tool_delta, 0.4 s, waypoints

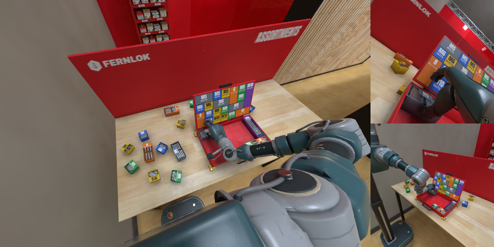R 137 642 396, -22 78 59, -26 -63 73, 79, tips 15 -2 124, 24 91 126, 6 91 126, -10 41 64, -22 40 58. Base. Head -20 55. Camera 711, 0 82 57, 100 0 0

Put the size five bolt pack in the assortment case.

R516502479502501500496t500505500i500500500m500500500r500500502l501500501 B500500500
